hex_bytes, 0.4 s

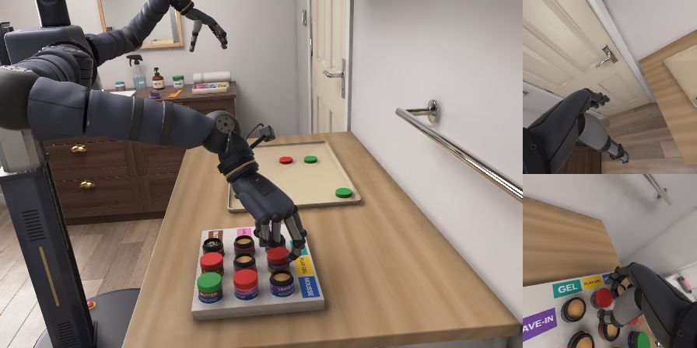R 5 400 630, 0 100 0, 75 0 -67, 50, tips 15 14 124, 24 79 125, 6 79 125, -10 40 66, -21 40 59. L -196 148 1549, 0 100 0, -95 0 -32, 96, tips 15 12 123, 21 -106 124, 4 -106 125, -13 -107 122, -28 -104 102. Base. Camera 467, -2 38 92, 100 6 0

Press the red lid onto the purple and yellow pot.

7F894E7A07308018037988008008008008008008008008008008008007FB7F380B800800800800800800000800800800800800800800800800800800800800800800800800800
